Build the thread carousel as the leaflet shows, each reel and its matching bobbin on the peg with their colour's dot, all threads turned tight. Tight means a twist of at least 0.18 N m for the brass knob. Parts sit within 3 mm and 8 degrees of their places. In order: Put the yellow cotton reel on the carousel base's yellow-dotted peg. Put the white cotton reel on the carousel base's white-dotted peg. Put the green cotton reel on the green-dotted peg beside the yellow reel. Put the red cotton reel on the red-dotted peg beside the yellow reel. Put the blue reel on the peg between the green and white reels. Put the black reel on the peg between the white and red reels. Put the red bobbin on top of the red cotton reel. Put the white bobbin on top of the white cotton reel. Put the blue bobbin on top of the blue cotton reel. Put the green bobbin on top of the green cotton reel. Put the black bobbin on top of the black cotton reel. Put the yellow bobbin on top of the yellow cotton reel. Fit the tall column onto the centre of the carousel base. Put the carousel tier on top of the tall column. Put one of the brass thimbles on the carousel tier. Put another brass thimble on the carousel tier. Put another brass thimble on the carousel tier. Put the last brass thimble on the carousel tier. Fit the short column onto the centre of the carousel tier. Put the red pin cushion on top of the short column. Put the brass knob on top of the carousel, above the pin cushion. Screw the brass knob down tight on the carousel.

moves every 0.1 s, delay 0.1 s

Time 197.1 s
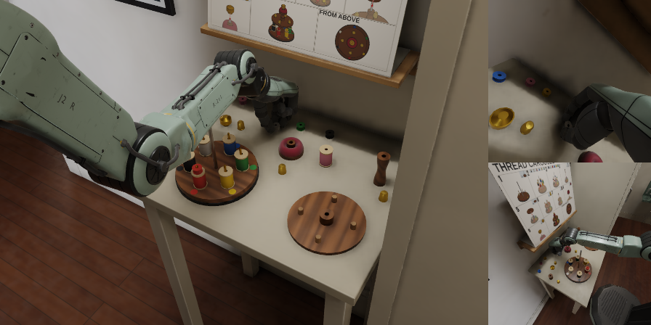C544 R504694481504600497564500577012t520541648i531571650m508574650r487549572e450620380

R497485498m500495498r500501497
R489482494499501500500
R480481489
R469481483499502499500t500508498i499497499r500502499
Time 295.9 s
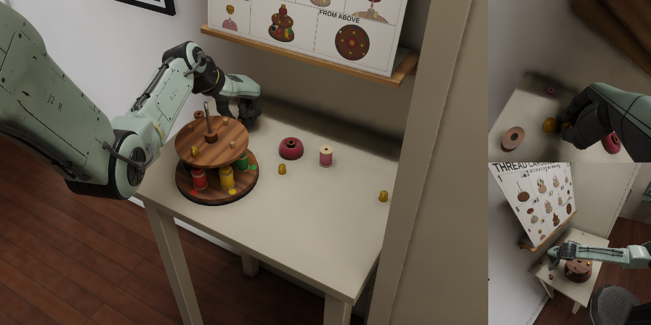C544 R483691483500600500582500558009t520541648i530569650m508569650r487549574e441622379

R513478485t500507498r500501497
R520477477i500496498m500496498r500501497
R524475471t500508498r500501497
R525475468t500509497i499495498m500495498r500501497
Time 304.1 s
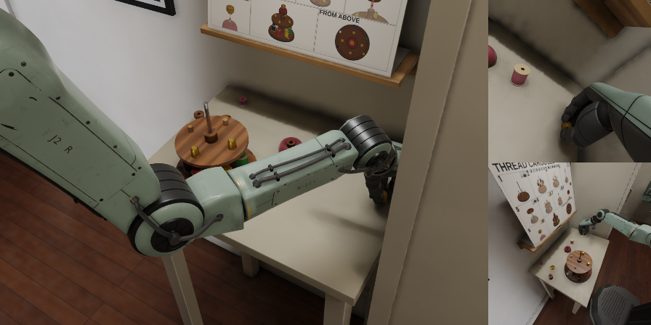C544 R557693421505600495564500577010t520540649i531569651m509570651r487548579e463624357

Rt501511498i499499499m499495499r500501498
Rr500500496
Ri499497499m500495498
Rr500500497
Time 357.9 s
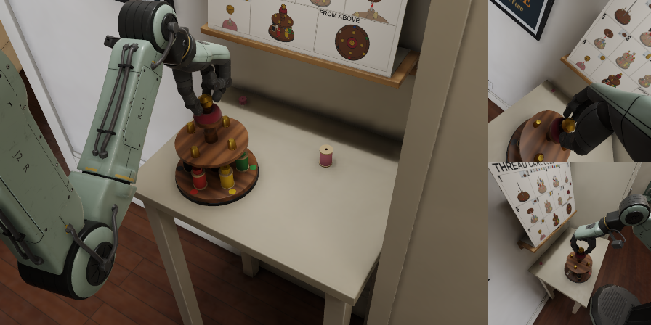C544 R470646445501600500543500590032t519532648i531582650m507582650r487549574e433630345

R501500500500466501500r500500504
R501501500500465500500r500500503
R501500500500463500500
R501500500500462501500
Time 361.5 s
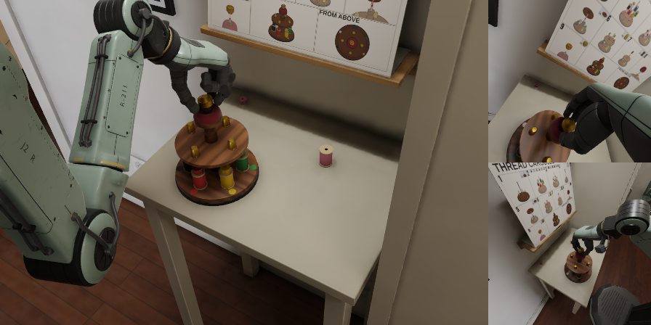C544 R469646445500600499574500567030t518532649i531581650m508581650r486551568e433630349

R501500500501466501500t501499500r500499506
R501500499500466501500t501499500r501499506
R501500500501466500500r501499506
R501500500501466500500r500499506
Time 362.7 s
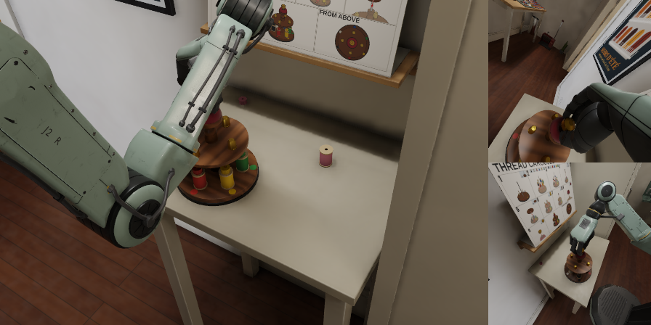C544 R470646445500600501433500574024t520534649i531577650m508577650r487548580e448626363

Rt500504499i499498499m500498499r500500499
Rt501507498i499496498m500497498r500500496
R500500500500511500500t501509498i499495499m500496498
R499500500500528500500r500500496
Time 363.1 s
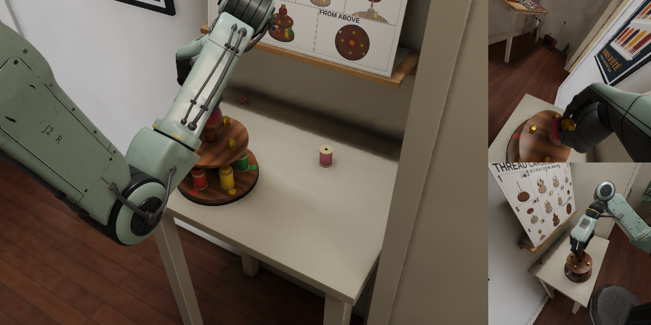C544 R470646445500600500434500575022t520535648i531576649m508577650r487548577e449626364

R499500499500538500500t500507498r500500497
R499500499500540500500t501508498m500496499r500500497
R499500500501539500500r500500497
R500500500501538499500m500495498r500501497
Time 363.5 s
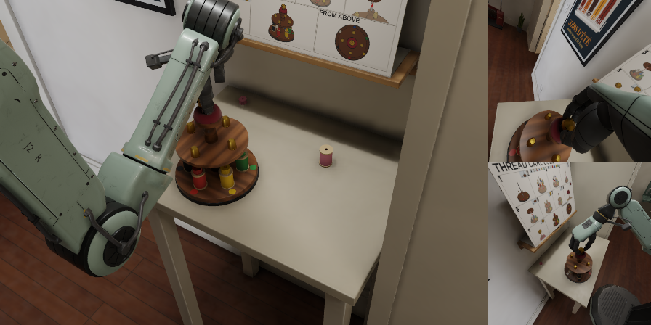C544 R470646445500600499484501599022t519536648i530576650m508577650r487548573e440629354

R499500499500537499500t502508498r500501497
R499500500500535500500
R499500500500534500500r500501497
R499500500500533499500
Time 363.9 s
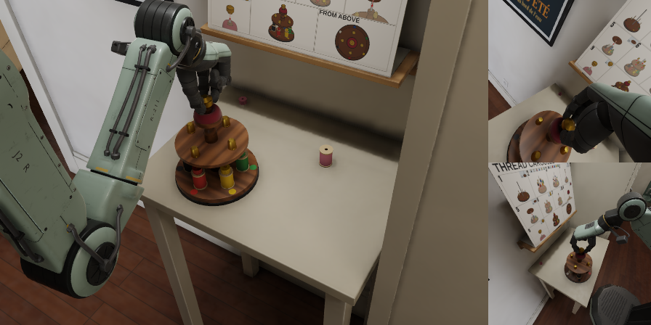C544 R470646445499600500539500592021t519536648i530576650m508577649r487549570e434630346

R499500500500533499500
R499500500500535500500r500502499
R499500500499536500500
R499500501499537500500
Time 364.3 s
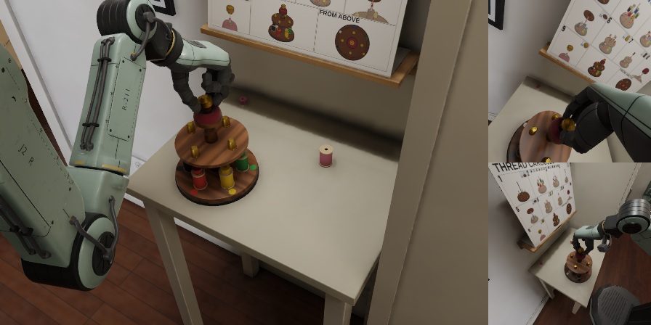C544 R470646445500600501580500560021t519536648i530576650m508577649r487551568e433630348

R499500501499539500500
R499500501499533500500t501504499i500498499m500497499
R499500501499519500500t500501500i500499500m500499500
R499500500499504500500t500499500i500501500m500501500
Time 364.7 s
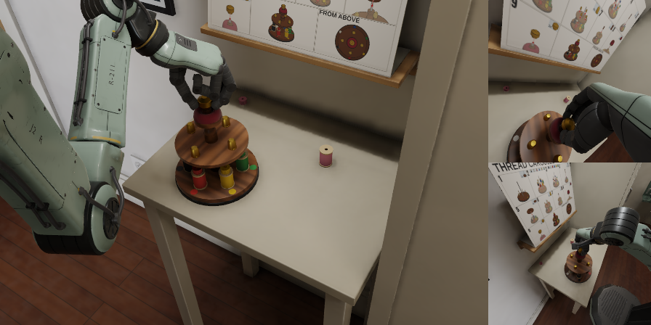C544 R470646445500600501599500512022t519536648i530576650m508578650r487552567e433628359

R499500500499492500500
R500500499499481500500t500499500i500502500m500501500
R500501499499470500500t500498500m500501500
R500500499500464500500t500496500i500503500m500503500
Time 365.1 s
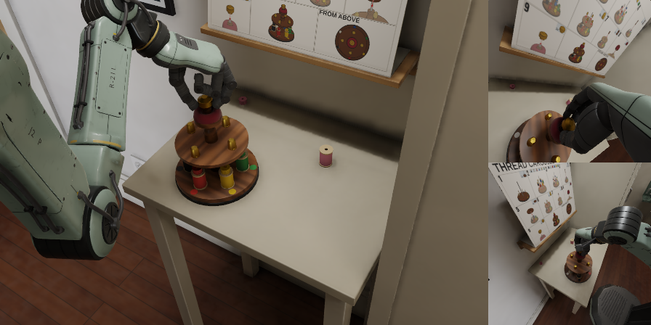C544 R470646445500600500595500530025t519534648i531578650m508579650r487552567e433629358

R501500499501463500500
R501500499501463500500t500499500m500501500
R500500499500464500500i500502500r500498504
R500500499500466501500t501500501r500497508
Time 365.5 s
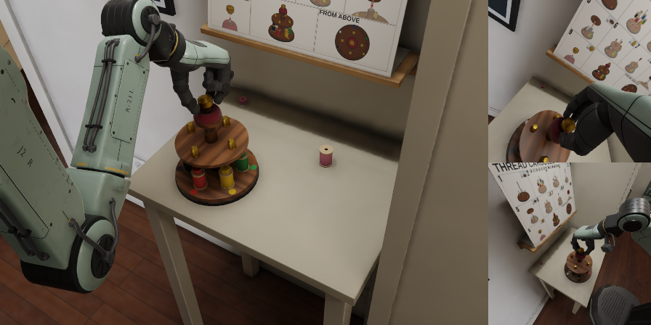C544 R470646445500600499564500577030t519531648i531580650m508582650r487552567e433630347

R501500500501466501500m500501500r500497508
R501500500501466500500r500499507
R501500500501465500500t500499500r500499505
R501500500500464501500
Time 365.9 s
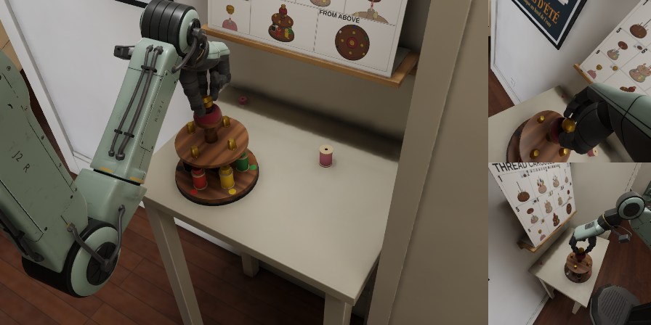C544 R470646445501600500517500599032t520531649i531582650m508582650r487549577e435630346

R502500500500463501500r500500502
R502500500500462500500t500501500i500499500
R501500500499461500500t500505500i500495500m500496500
R501500500499461501500i500494500m500495500
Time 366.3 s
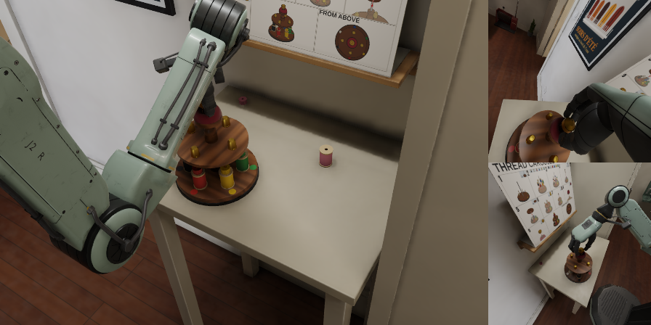C544 R470646445501600501460500592032t519531649i531581650m508582650r487548580e441629355

R501499500499472501500t500505500i500494500m500495500
R501499500499488501500t500501500i500498500m500499500
Rt500503499i500497499m500499499r500500499
R500500499500500500500t500507498i499495498m500498499r500500496
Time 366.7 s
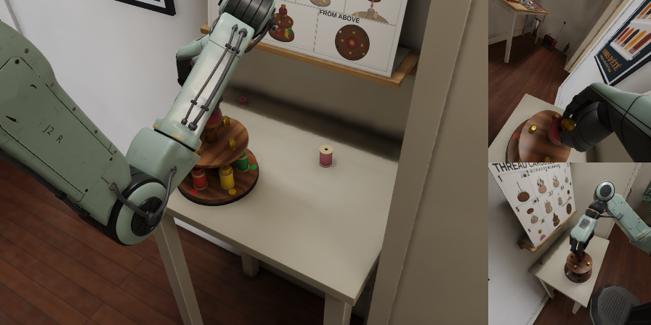C544 R470646445500600500432500573024t520535649i531578651m508578650r487548580e449626364

Rt500506498i499496498
Rt501506499i499495499m500497499r500500496
R500499500500511500500r500500497
R499499500500528500500r500500497
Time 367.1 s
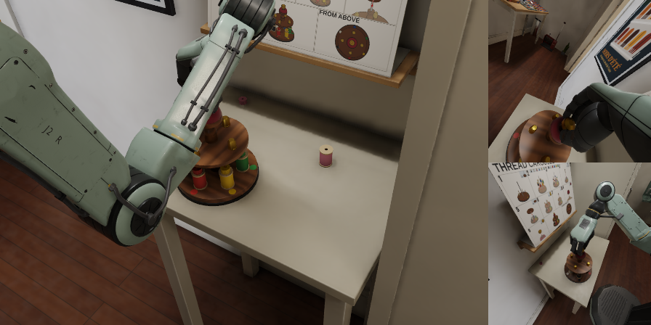C544 R470646445500600500434500575022t520536648i531577650m508577649r487549575e449626364

R499500500500538500500r500500497
R499500499500540500500t501508498m500497499r500501497
R499500499500539500500t501509498i499495499r500501497
R499500500501537499500t502509498m500496499r500501497
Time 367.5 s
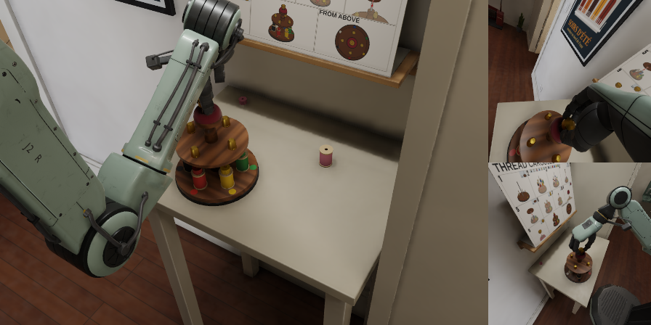C544 R470646445499600499484500599021t519536648i531576650m508577649r487549571e440629354

R499500500501535499500i499494498r500501497
R499500500500534500500
R499500500500534500500
R499500500500534499500r500502499
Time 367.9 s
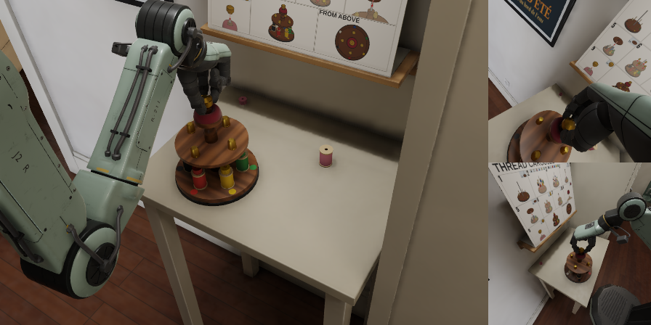C544 R470646445499600500538500593021t519537649i531576650m508577650r487550568e434630346

R499500500500533499500
R499500500500534500500
R499500501499536500500
R499500501499537500500
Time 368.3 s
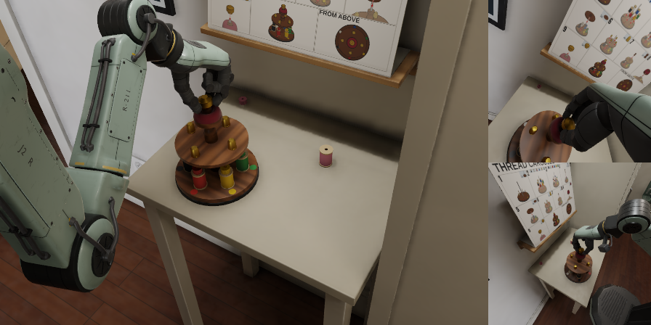C544 R470646445500600501579500561021t519537648i531576650m508577650r487552567e433630347

R499500501499539500500
R499500501499534500500t502505499i499496499m500498499
R499500501499520500500t500501500i500499500m500499500
R499500500499506500500t500499500i500501500m500501500
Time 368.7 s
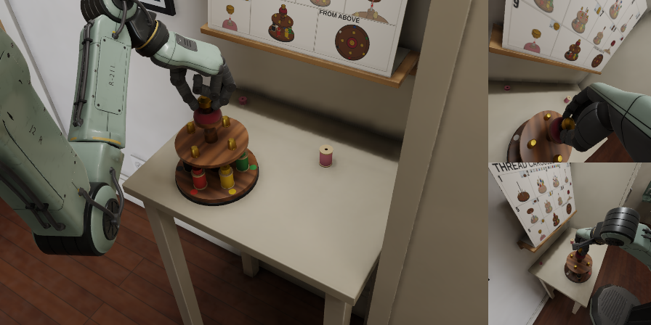C544 R470646445500600501599500513021t518537649i531576650m508577650r487552567e433628359

R500500500499494500500
R500500500499483500500t501499500i500501500m500501500
R500500499500471500500t501499500i500501500m500501500
R500500499500464500500t500496500i500504500m500504500
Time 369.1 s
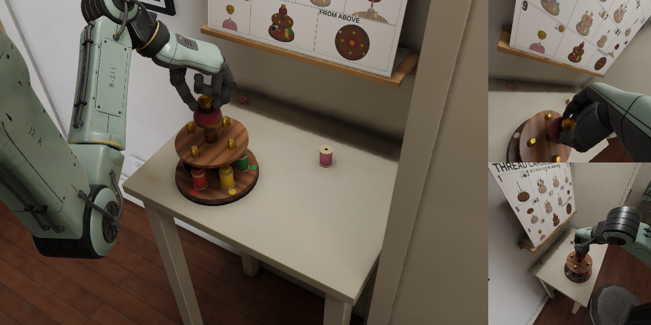C544 R470646445500600500596500529024t519535649i531578650m508579650r487552567e433629358

R500500499500462500500t500495500m500505500
R500500499501463500500t500497500i500503500m500503500
R501500499501465500500t500498500m500500499r500498505
R501500500501466500500m500499500r500496508
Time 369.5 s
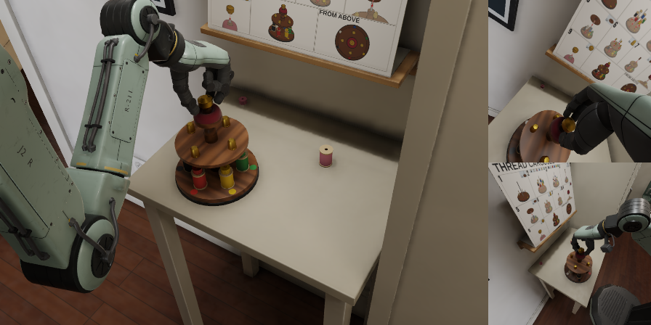C544 R470646445500600500565500576032t519531649i531582650m508583650r487552567e433630347

R501500500500466501500r500497509
R501500499500466501500t501500500r500499507
R501500500501465500500
R501500500500464500500r500500503
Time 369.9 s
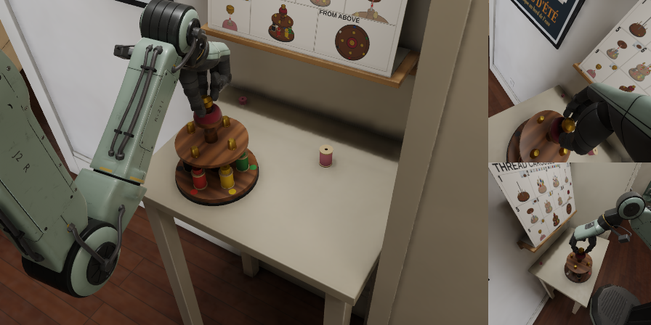C544 R470646445500600500518500598033t519530649i531582650m508582650r487549577e435630346

R501500500500463501500
R501500500500462501500
R501500500499462500500t500504500i499495500m500496500
R501500501499462500500t500505500i499494500m500495500
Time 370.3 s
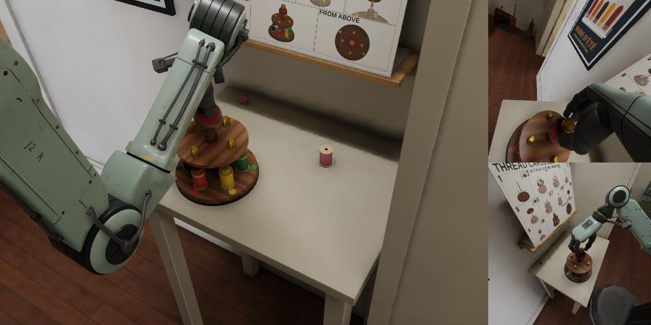C544 R470646445501600501461500592033t520530649i531582650m508582650r487549580e441629354

R501500501499470501500t500505500i500494500m500495500
R501499500499486501500t500502500i500498500m500499500
Rt500503499i500497499m500499499r500500499
Rt500507498i499495498m500498499r500500497
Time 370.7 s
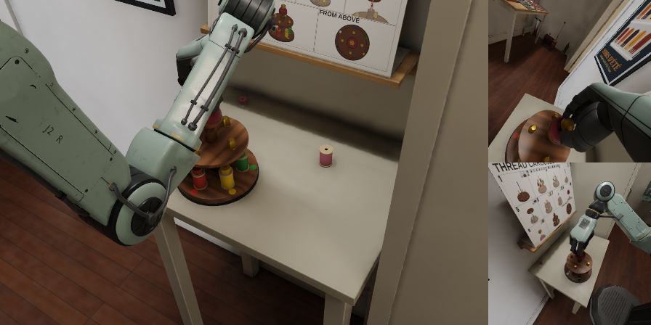C544 R470646445500600500432500573024t520534649i531577651m508577650r487549580e449626364

Rt500509498i499494498m500497499r500500496
Rt501508498
R500500500500503500500t501509498i499493498m500496499r500500497
R500500499500517500500r500500497
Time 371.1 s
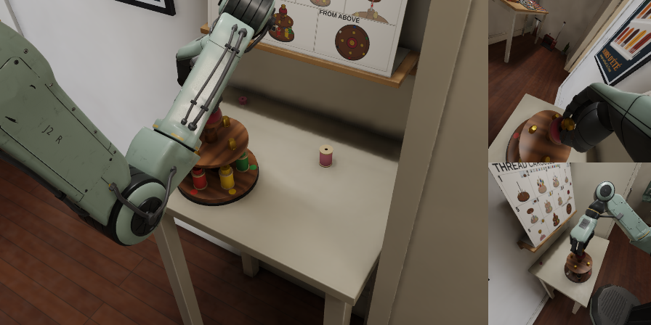C544 R470646445500600500433500574022t519536648i531577650m508576649r487549576e449626364

R499500499500532500500r500500497
R499500499500539500500t502509498i499493498r500501497
R499500499500541500500t503509498r500501497
R499500500500539500500
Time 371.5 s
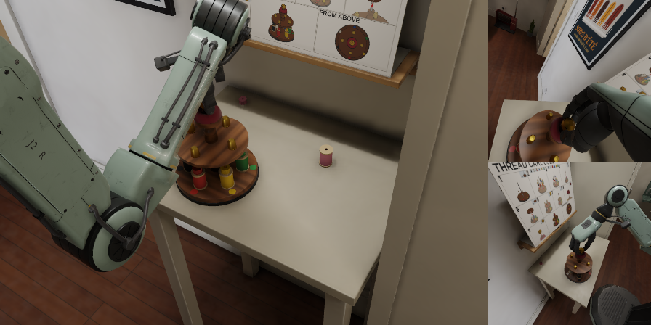C544 R470646445500600499475500597021t518536648i531576650m508576649r487549572e442629355

R499500500501536499500r500501497
R498500500501535499500
R498500500500534500500
R499500500500534500500t503509498r500501498
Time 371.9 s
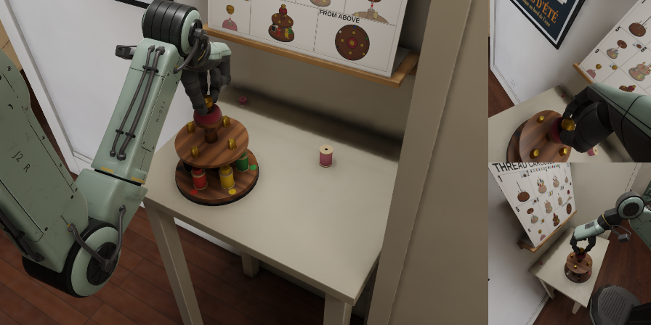C544 R470646445500600500530500595021t519536648i531576650m508576649r487550569e435630347

R498500500500534499500
R498500500500534499500
R499500501500535500500
R499500501500536500500
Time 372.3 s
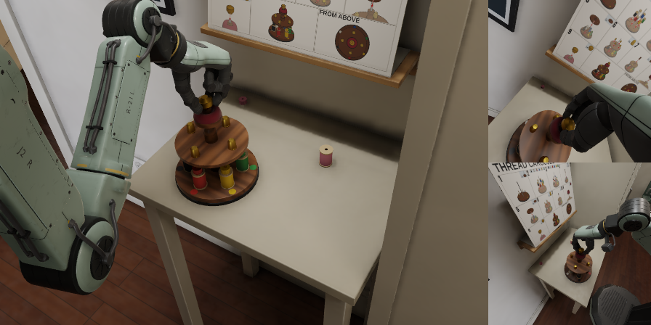C544 R470646445500600500574500567021t519536648i531576650m508576649r487551567e433630346

R498500501499538500500
R498500502499539500500t504508498
R499500502499529500500t502503499i499497499m500498499
R499500501499514500500t500499500i500501500m500501500
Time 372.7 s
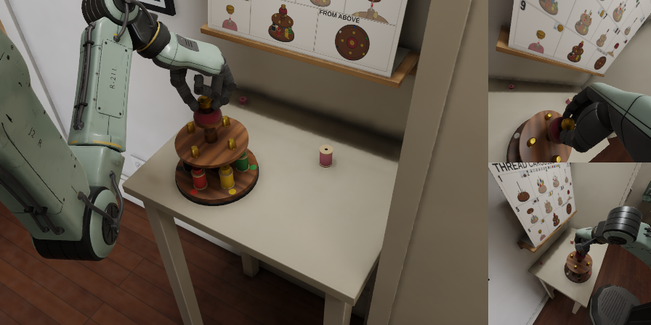C544 R470646445500600501598500517021t519536648i531576650m508576649r487551567e433629358

R499500501499500500500
R499500501500490500500t500499500i500501500m500501500
R500500500500478500500m500501500
R500500499500468500500t500498500i500502500m500502500
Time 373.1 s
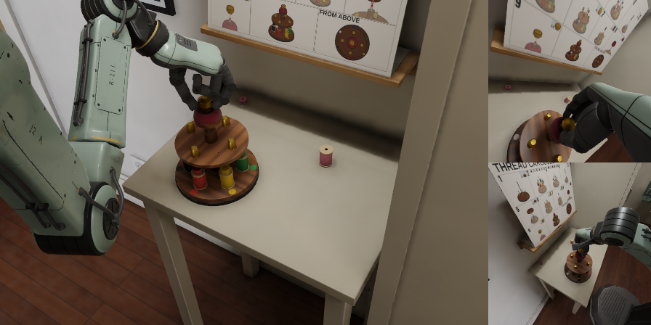C544 R470646445500600500597500522025t519534648i531578650m508578650r487551567e433628359

R500500499500463500500t500497500i500504500m500504500
R500500499500462500500t500497500i500503500
R500500499501464500500r500500501
R500500500501465500500t501499500r500498506
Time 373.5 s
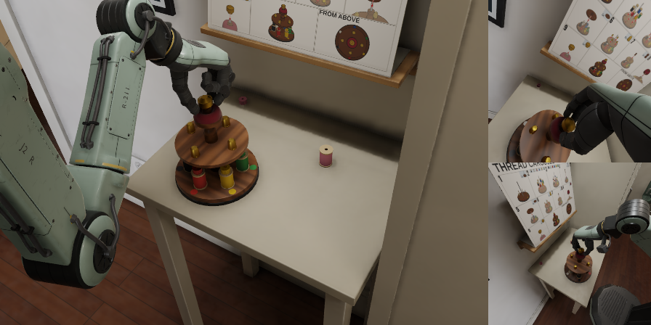C544 R470646445500600499571501571031t518532648i531582650m508582650r487551567e433630348

R501500500501466500500t501499500
R501500499501467501500r500499506
R501500499500466501500r500499507
R501500500500465500500r500499506
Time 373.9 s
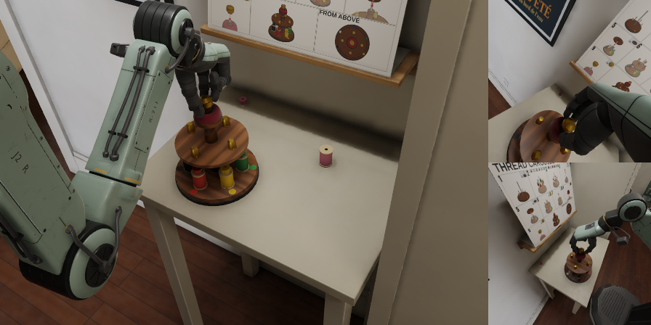C544 R470646445500600500526500597032t519531648i531582650m508582650r487549574e434630346

R501500501500464500500
R502500501500463501500r500500502
R502500500500462501500t500501500i500498500m500499500
R501500500499461500500t500504500i500495500m500496500
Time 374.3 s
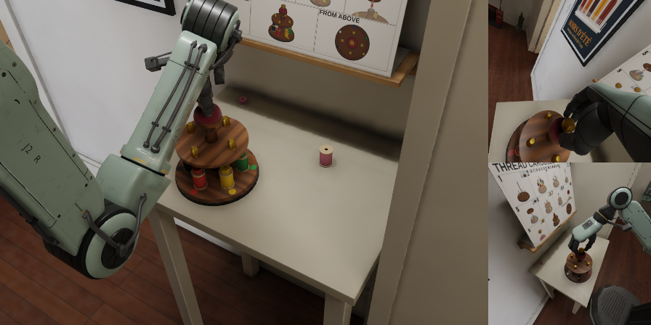C544 R470646445501600501470500595032t519531648i531581650m508582650r487548579e440629353

R501500500499463500500i500495500
R501499500499476501500t500504500i500495500m500496500
Rt500503500m500496500
Rt500499500i500498499m499500500
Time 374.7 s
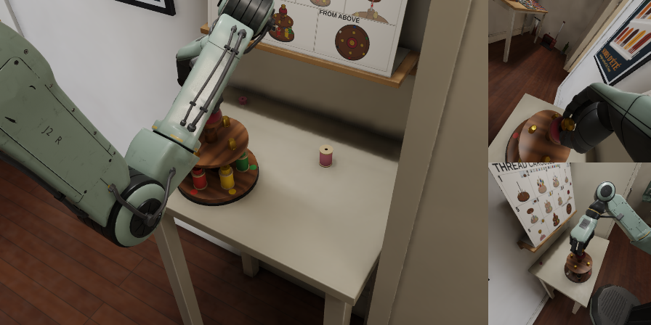C544 R470646445500600501432500573024t519534649i531577650m508578650r487549580e449626363

Rt500503499i499497499m500499499r500500499
Rt501506499i499496499m500498499r500500496
R500500500500500500500
R500500500500508500500t501506499i499495499m500497499r500500496
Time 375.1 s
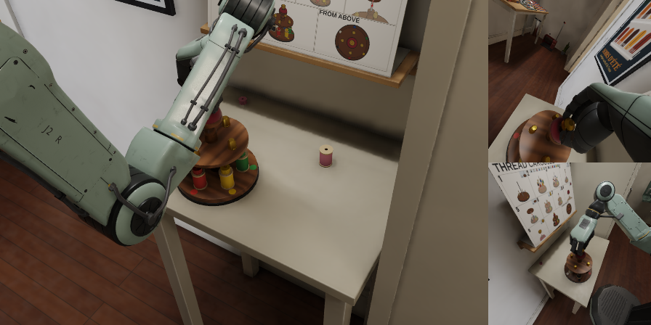C544 R470646445500600500432500574023t519535648i531576650m508577649r487549577e449626364

R500501500500524500500t500507498m500496499r500500497
R499500499500536500500i499494499r500500497
R499500499500540500500t501508498r500500497
R499501500500540500500t502509498i499494498m499495498r500501497
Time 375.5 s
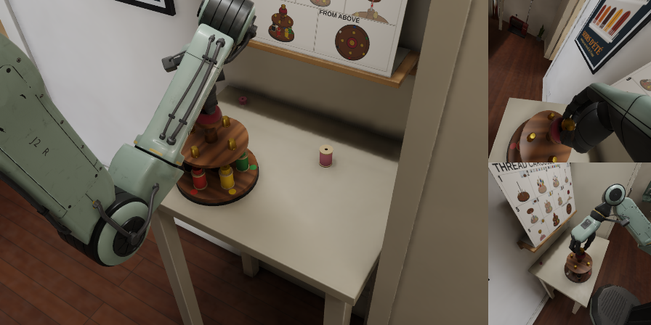C544 R470646445500600499466500594022t518535648i531575650m508577650r487549573e443628357

R500500500501538499500r500501497
R500500499501536499500r500501497
R500500500500534499500r500501497
R499500500500534500500
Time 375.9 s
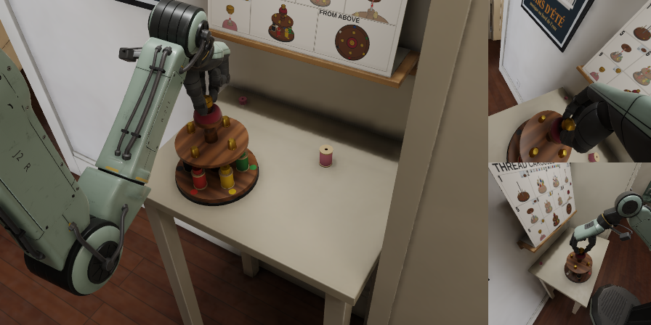C544 R470646445500600500523500597021t519536648i531575650m508577649r487550569e435630347

R499500500500534500500
R499500500500533499500r500501499
R499500500500534499500
R499500500500535500500
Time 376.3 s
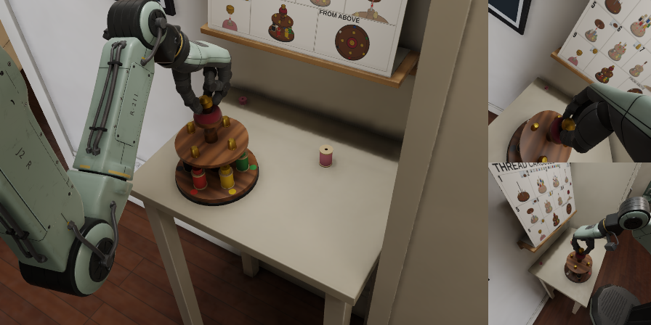C544 R470646445500600500568500573021t519536648i531575650m508577649r487551567e433630346

R499500500500537500500
R499500500499538500500
R499500500499536500500t501506499i500496499m500496499
R499500500499523500500t500502500i500499500m500499500
